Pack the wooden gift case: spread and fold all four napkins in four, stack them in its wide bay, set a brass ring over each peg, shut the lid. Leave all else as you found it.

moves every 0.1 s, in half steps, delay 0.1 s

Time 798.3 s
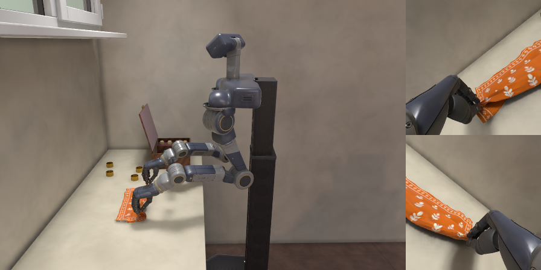C517 R432674612473596499404473498000t515536625i522549625m505550627r487547621l472549610e531652661 L434674545473596499596527503000t516465623i521452625m504456624r488453622l472451609e544645570

R516512500 L516512500
R509506500 L507506501
hold
hold
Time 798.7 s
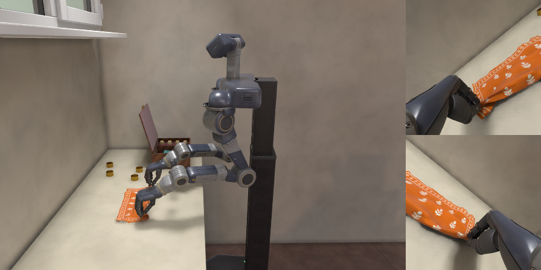C517 R434676613474597499404474498000t515536625i522549625m505550627r487547621l472549610e533652661 L436676545474597499597526503000t516465623i521452625m504456624r488453622l472451609e546645570

hold
hold
hold
R502498499
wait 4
Le503502489
Le506502481
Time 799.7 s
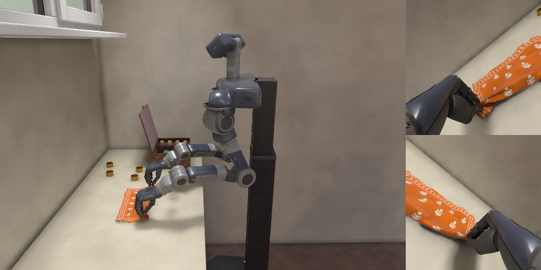C517 R434676612474597499404474498000t515536625i522549625m505550627r487547621l472549610e533652661 L436676545474597499597526503000t516465623i521452625m504456624r488453622l472451609e546645570

Le508502480
L504498500
R504500500 L509500500
R510502502 L512502501501500502500
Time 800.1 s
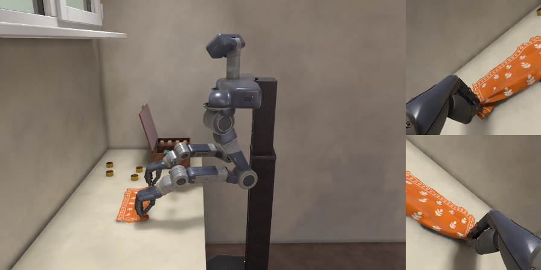C517 R434676612474597499404474498000t515536625i522549625m505550627r487547621l472549610e533652661 L436676545474597499597526503000t516465623i521452625m504456624r488453622l472451609e548645567

R513502500499500503500 L514502501500500504500e520490496
R514502501 L519502501e528488492
R516504500500500504500 L521504500500500504500e528486492
R516504500 L521504500500500504500e528486494
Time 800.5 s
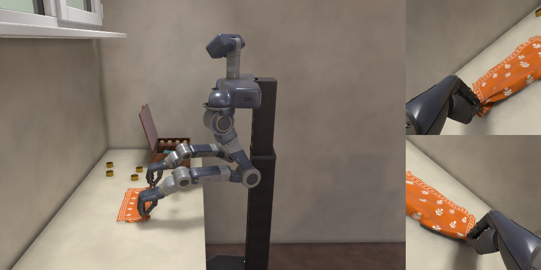C517 R436676612472596499404472498000t515536625i522549625m505550627r487547621l472549610e538652660 L439677545472596499596528503000t516465623i521452625m504456624r488453622l472451609e553642566

R518504500499500503500 L519504501500500504500e528486492
R516502500499500503500 L518502500500500504500
R512502501 L518504500499500503500
R509502500501500502500 L513502500499500503500
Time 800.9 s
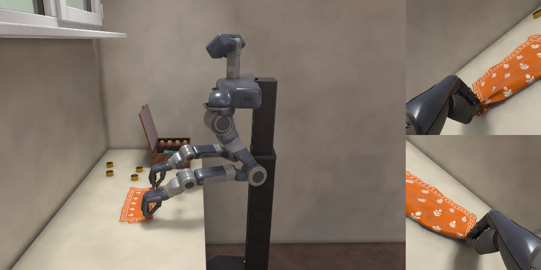C517 R440677612470595499405470498000t515536625i522549625m505550627r487547621l472549610e543651659 L443677545469595500595531503000t516465623i521452625m504456624r488453622l472451609e558639565

R507502501 L509502500
R505502502
L503500501
hold
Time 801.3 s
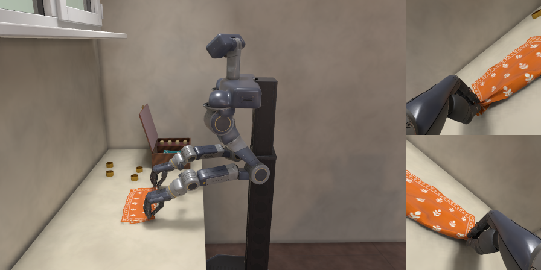C517 R441678613470595500405470498000t515536625i522549625m505550627r487547621l472549610e544651659 L444678545468595499595532503000t516465623i521452625m504456624r488453622l472451609e560638565

hold
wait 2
Le507498483
hold
hold
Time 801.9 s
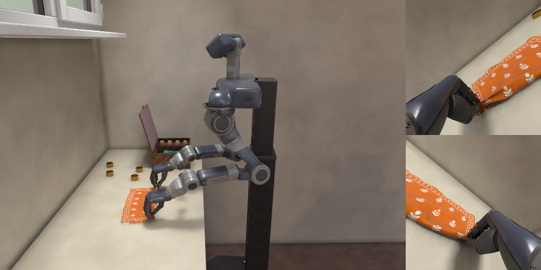C517 R441678613470595500405470498000t515536625i522549625m505550627r487547621l472549610e544651659 L444678545468595499595532503000t516465623i521452625m504456624r488453622l472451609e560638563

hold
hold
B499500500
B489498500
R502498499499500503500 B475496500
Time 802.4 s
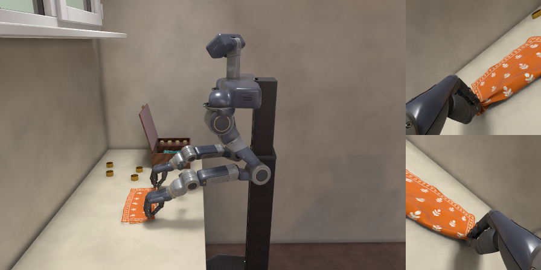C517 R441678613470595500405470498000t515536625i522549625m505550627r487547621l472549610e546651659 L445678545468595499595532503000t516465623i521452625m504456624r488453622l472451609e562638563

B466495500
B469496500
B482498500
L491504500500500500500
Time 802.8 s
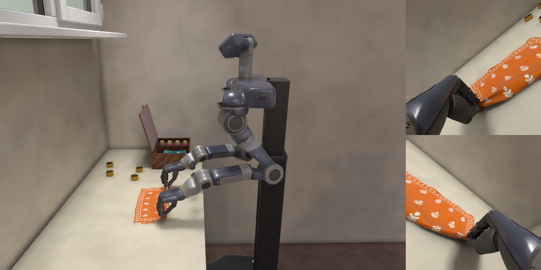C517 R457677613468595499405468498000t515536625i522549625m505550627r487547621l472549610e559651660 L460677546467594499594533503000t516465623i521452625m504456624r488453622l472451609e574638563

hold
hold
hold
hold
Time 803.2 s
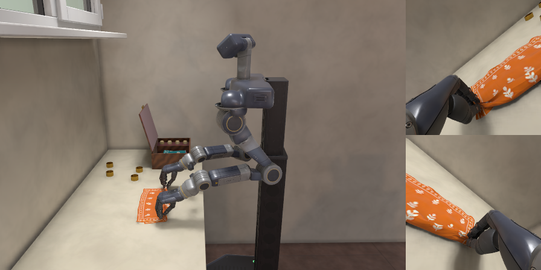C517 R453678613469595499405469498000t515536625i522549625m505550627r487547621l472549610e558651660 L457678546468595499595532502000t516465623i521452625m504456624r488453622l472451609e574638563

hold
hold
hold
hold
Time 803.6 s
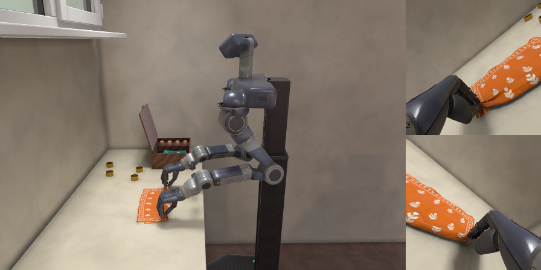C517 R454678613469595499405469498000t515536625i522549625m505550627r487547621l472549610e558651660 L458678545468595499595532502000t516465623i521452625m504456624r488453622l472451609e574638563

hold
hold
R498492501 L497492499
R493486499501500502500 L491484500
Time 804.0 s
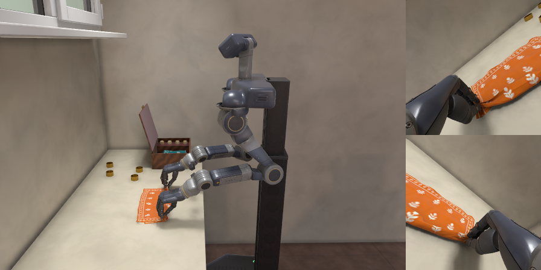C517 R454677613469595499405469498000t515536625i522549625m505550627r487547621l472549610e558651660 L457677545468595499595532503000t516465623i521452625m504456624r488453622l472451609e573638563

R486478499499500503500 L482476500499500503500
R479470500500500504500 L475470500500500504500
R473464501500498504500 L470464498
R470460500500498504500 L465460498499500503500
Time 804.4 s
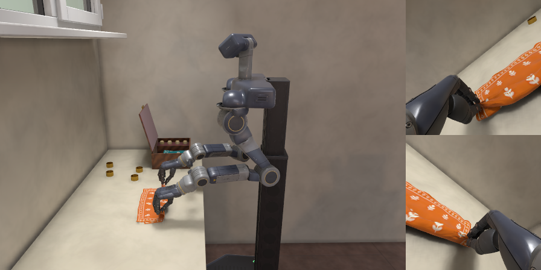C517 R449671613466594499406466498000t515536625i522549625m505550627r487547621l472549610e552652661 L452671545466594499594534502000t516465623i521452625m504456624r488453622l472451609e568642563

R469458501500500504500 L463458499500500504500
R466460500500500504500 L462458500500500504500
R463460499 L462460500
R461462498499500503500 L462460500499500503500
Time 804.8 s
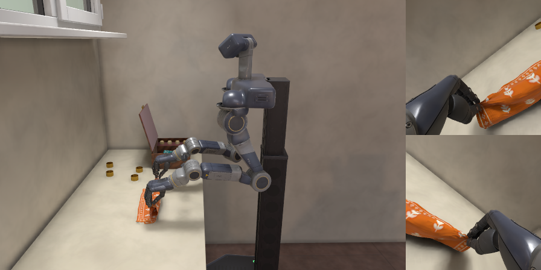C517 R441663613464593499407464497000t515536625i522549625m505550627r487547621l472549610e540652662 L443663545464593499593536502000t516465623i521452625m504456624r488453622l472451609e558647561

R461462498499500503500 L459462499500500504500
R459462499499500503500 L459462499
R459464499 L460464501
R457466500499500503500 L460464501499500503500
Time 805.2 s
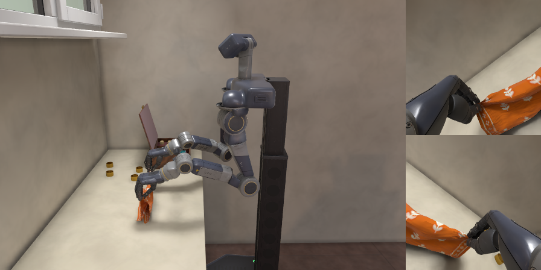C517 R432655612462593499407462498000t515536625i522549625m505550627r487547621l472549610e527651663 L434655545462593499593538502000t516465623i521452625m504456624r488453622l472451609e545651558

R455466501 L457466500
R457466500499500503500 L456468499499500503500
R456468499 L454468499
R454470499501500502500 L454468499501500502500
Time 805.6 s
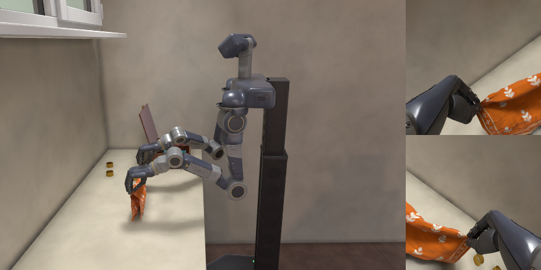C517 R421648612461592499408461498000t515536625i522549625m505550627r487547621l472549610e515647663 L423648545461592498592539502000t516465623i521452625m504456624r488453622l472451609e532653554

R453470500501500502500 L454470499502500504500
R453472500499500503500 L453474500
R451476501 L451476501
R450480500 L450480500
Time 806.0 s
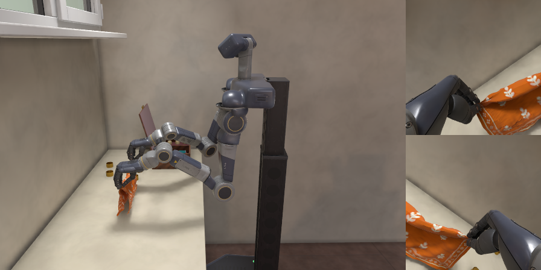C517 R409642612460592499408460498000t515536625i522549625m505550627r487547621l472549610e504642663 L411642544460592499592540502000t516465623i521452625m504456624r488453622l472451609e519652551

R448484501e455472501 L447484499
R448488501e458472502 L447488499
R453492500 L453490500
R461494498 L462492500499500503500
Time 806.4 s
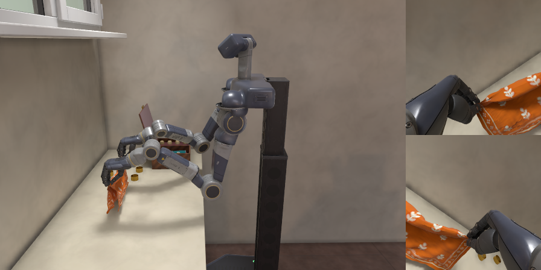C517 R398640611460592499408460498000t515536625i522549625m505550627r487547621l472549610e495637662 L401640544460592499592540502000t516465623i521452625m504456624r488453622l472451609e508649549

R470494500 L470494500
R482496500 L480496501
R492498502 L492498502
R499498503501500502500
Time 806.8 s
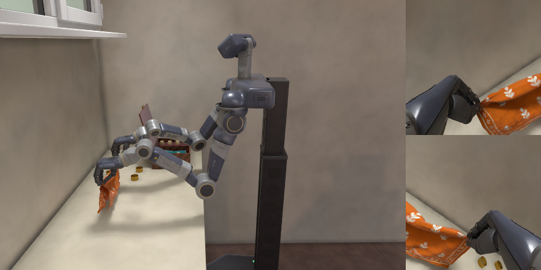C517 R393640611460592499408460498000t515536625i522549625m505550627r487547621l472549610e492634661 L395639544459591499591541502000t516465623i521452625m504456624r488453622l472451609e504648549

hold
R503498501
hold
R503500501 L503500501
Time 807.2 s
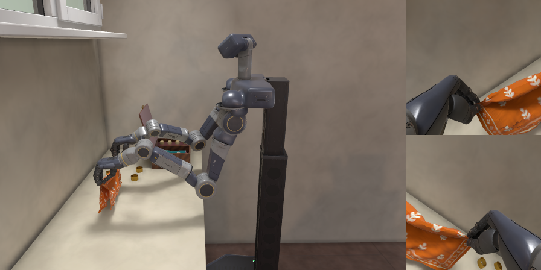C517 R393639611459591499409459498000t515536625i522549625m505550627r487547621l472549610e492634661 L396639544459591499591541502000t516465623i521452625m504456624r488453622l472451609e504648549

R504504500 L504504500
R507510501 L507510501
R512518501 L512516501
R517522502 L516522500
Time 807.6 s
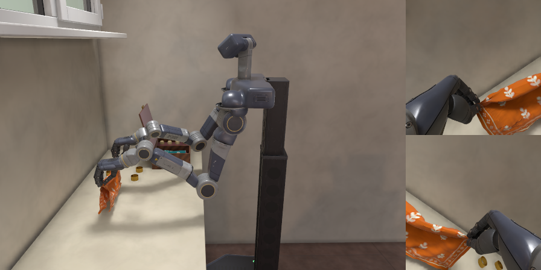C517 R394642611459591499409459498000t515536625i522549625m505550627r487547621l472549610e494635662 L397642544459591499591541502000t516465623i521452625m504456624r488453622l472451609e506648549

R520526503 L519526501
R523528501 L523526501
R526526502 L526526502
R530522502 L530524502
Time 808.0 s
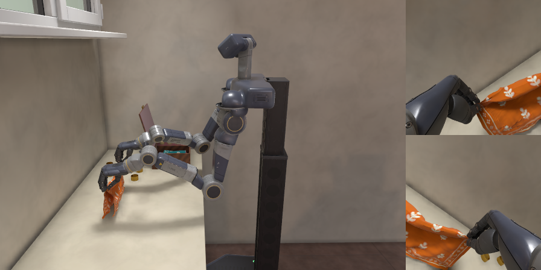C517 R399648611459591499409459498000t515536625i522549625m505550627r487547621l472549610e499639662 L401648544459591499591541502000t516465623i521452625m504456624r488453622l472451609e513651550

R532520501 L532520501
R532518501 L532518501
R533518503 L534516500
R535516502 L535516502499500498500
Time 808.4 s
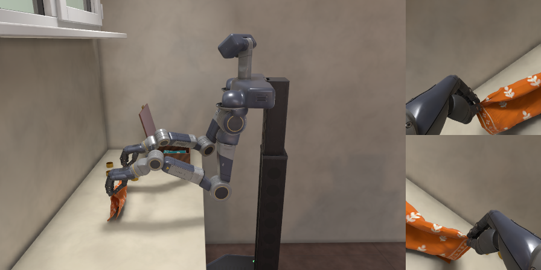C517 R406652612459591499409459498000t515536625i522549625m505550627r487547621l472549610e506643663 L408652544459591499591541502000t516465623i521452625m504456624r488453622l472451609e521652552

R535514502499500498500 L535514502
R535512502 L535512502
R537512501 L537510501501500497500
R537512501501500497500 L538510503
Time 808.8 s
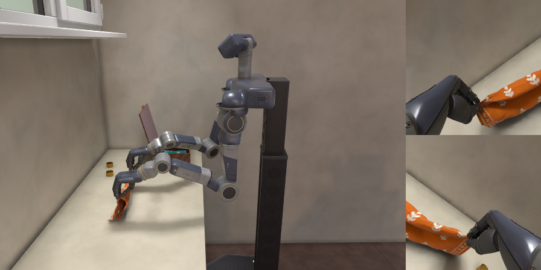C517 R413655612460592499408460498000t515536625i522549625m505550627r487547621l472549610e513647663 L415655544460592499592540502000t516465623i521452625m504456624r488453622l472451609e529653553

R537512501 L536512503
R535512502 L535514502
R535514502 L535514502501500497500
R535516502501500497500 L535514502
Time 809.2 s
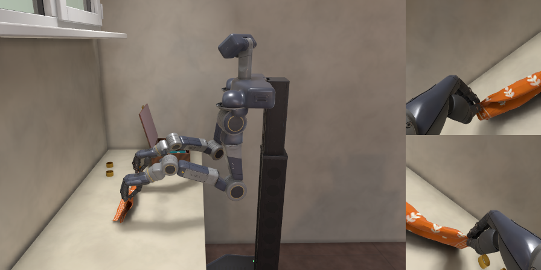C517 R421658612461592499408461498000t515536625i522549625m505550627r487547621l472549610e520649663 L423658545461592499592539502000t516465623i521452625m504456624r488453622l472451609e537652555

R535516502 L534516500499500498500
R535516502501500497500 L534516500499500498500
R535516502 L534516500501500497500
R532516501499500498500 L534516500501500497500
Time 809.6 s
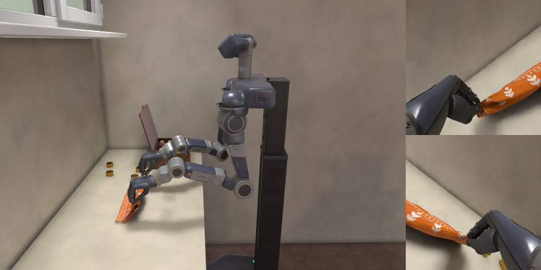C517 R428662612463593499407463498000t515536625i522549625m505550627r487547621l472549610e527651663 L430662545463593499593537502000t516465623i521452625m504456624r488453622l472451609e545651557

R532516501499500498500 L535516502
R534516500501500497500 L533516503499500498500
R535516502500500496500 L532516501500500496500
R532518501 L532518501
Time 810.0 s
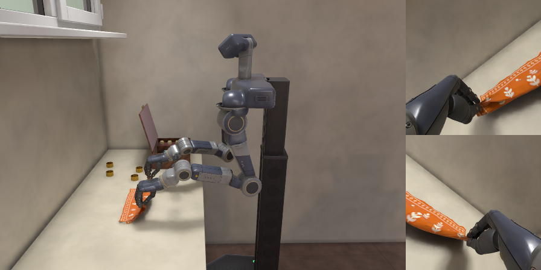C517 R435666612465594499406465498000t515536625i522549625m505550627r487547621l472549610e535652662 L437666545465594499594535502000t516465623i521452625m504456624r488453622l472451609e552649559

R532518501501500497500 L532518501501500497500
R532518501501500497500 L534518500500500496500
R532518501 L534518500
R533518503499500498500 L533518503
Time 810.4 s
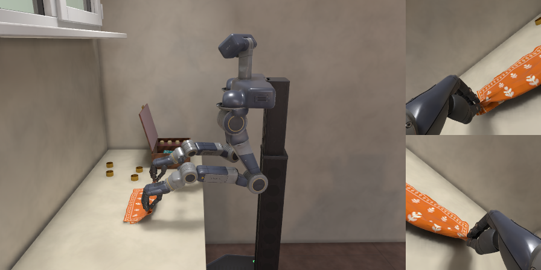C517 R442670612467594499406467498000t515536625i522549625m505550627r487547621l472549610e543653662 L444670545467594499594533502000t516465623i521452625m504456624r488453622l472451609e559646561

R535518502 L533518503
R532518501 L532518501
R532520501 L532518501
R532518501 L532518501
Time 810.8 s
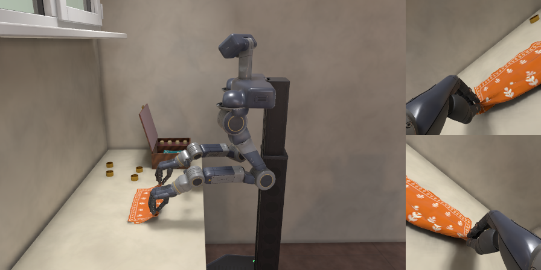C517 R449674613467594499406467498000t515536625i522549625m505550627r487547621l472549610e552652661 L451674545467594499594533502000t516465623i521452625m504456624r488453622l472451609e567642562

R530516500 L528516501e525482509
R525514500 L525514500
R519510501 L519512501
R512506501 L512508501
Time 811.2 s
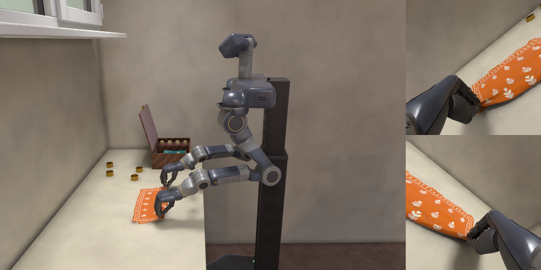C517 R454678613467594499406467498000t515536625i522549625m505550627r487547621l472549610e559651660 L456678545467594499594533502000t516465623i521452625m504456624r488453622l472451609e572639563

L506502499
hold
R503500501 L501498502
hold
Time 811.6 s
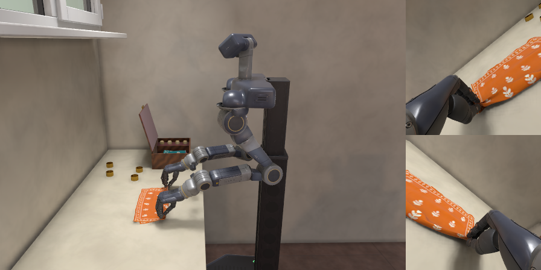C517 R455678613467594499406467498000t515536625i522549625m505550627r487547621l472549610e559650660 L457678545467594499594533502000t516465623i521452625m504456624r488453622l472451609e573638563

hold
Rt506543477i497478488m501486492r500501501l500501500 Lt503467484i497521489m501507495r500499500
Rt503528488i498490495m500496496r499508501l499506501 Lt502479492i499508496m500497499r499492501l498494501
Rt501502497i500510500m500510498r499516501l498519501 Lt499501500i500487501m500483501r499485501l498483501
Rt501487499i500519500m501517499r500519500l499522500 Lt499513502i500479501m500478502r499475501l500475500
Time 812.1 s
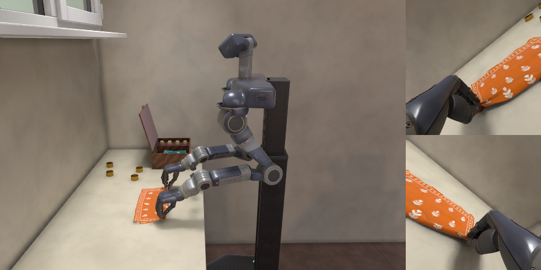C517 R455678613467594499406467498000t514537625i521551626m503551626r487551622l472552610e560650660 L457678545467594499594533502000t516464623i522451625m504454624r487449622l471448610e573638563

Rt501482500i500520500m501520500r500518500l501515499 Lt499517502i499479500m500475501r501483499l502481499
Ri500516500m500515500r501511499 Li499484499m500485500r501490499l502492499
Rt500493500i500506500m500506500l502504499 Lt500505500i500494499m500494500r501497499l501498499
Rt500499500 Li500499500l500499500
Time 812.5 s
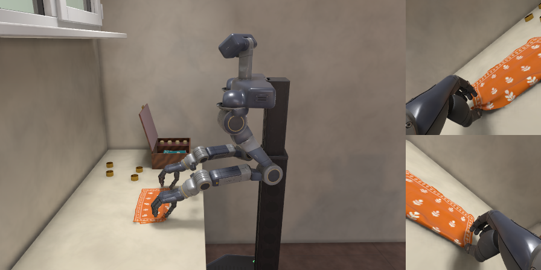C517 R455678613467594499406467498035t515522624i521572625m504572625r487571622l472571610e560650660 L457678545467594499594533502035t515478624i521429625m504428625r488429622l472427609e573638563

Ri500499500
Rl500501500
hold
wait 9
R502492504501500497500t500495500i500505500m500505500r500505500l500505500 L503492496501500497500t500505500i500495500m500495500r500495500l500495500
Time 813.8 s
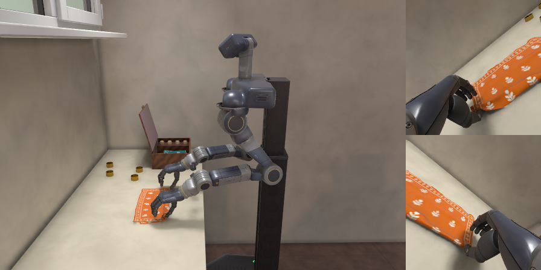C517 R455678613467594499406467498035t515522624i521571625m504572625r488572621l473574609e560650660 L457678545467594499594533502034t515478624i521429625m504429625r488428622l472426609e573638563

R501482506500500496500 L503482494500500496500
R500472509501500493500t500496500 L501472493499500494500
R500462513502500490500 L500462491499502489500
R497456515500496487500 L501456493500506487500
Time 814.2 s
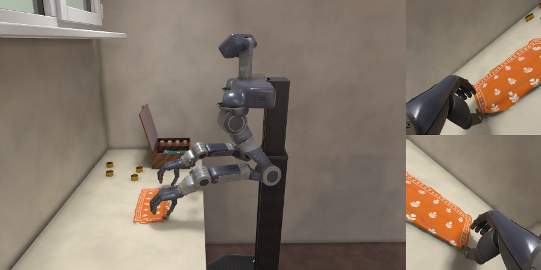C517 R455672615472596500404472497044t515517624i521576626m504576625r487577621l473579609e556651660 L457672544472596499596528502044t515483624i521424625m504424625r488423622l472421609e570641564

R490454515500490487500 L500454496500510487500
R486460512501484488500 L499460498501514488500
R484468508502482490500 L497468499499516489500
R483476507501482493500 L497476499500518491500
